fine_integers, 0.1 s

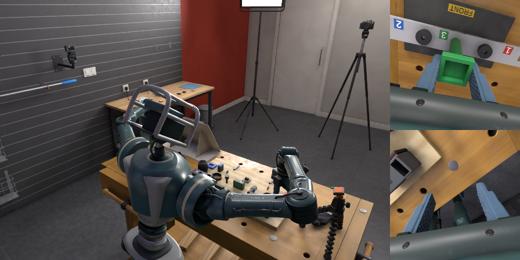R 417 -313 226, 0 0 -100, -31 -95 0, 64. L 418 669 198, -1 1 -100, 17 -98 -1, 41. Base. Camera -499 -788 969, 61 68 -40, 74 -67 -1
41720,-31253,22591,-31013,4959,50,6413,41761,66892,19825,-31222,-2725,100,4137,0,0,0

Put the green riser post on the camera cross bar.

41689,-31292,22547,-31009,4956,44,6413,41786,66873,20224,-31221,-2727,102,5462,-7,16,2
